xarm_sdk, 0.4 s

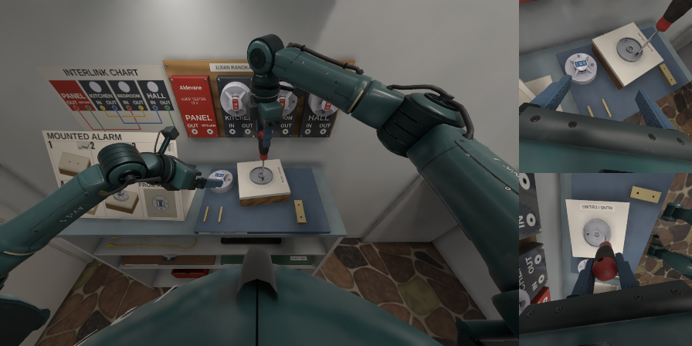R 537 -17 1066, 3 1 -100, -92 -39 -3, 33. L 463 155 994, 56 -42 -71, -59 -81 2, 105. Base. Head -1 45. Camera 110 -1 1353, 71 -1 -71, -1 -100 0
right.set_servo_cartesian([537.3, -16.7, 1065.7, -178.1, -0.4, -66.8])
right.set_gripper_position(251)
left.set_servo_cartesian([462.7, 155.4, 994.0, 178.7, -44.8, -35.1])
left.set_gripper_position(811)
base.move(0.0, 0.0, 0.0)
head.move(-0.5, 45.0)

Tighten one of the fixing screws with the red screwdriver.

right.set_servo_cartesian([537.6, -16.9, 1062.6, -178.9, 1.2, -122.6])
right.set_gripper_position(0)
left.set_servo_cartesian([463.1, 155.3, 993.8, 178.7, -44.8, -35.1])
base.move(-0.1, -0.1, 0.0)
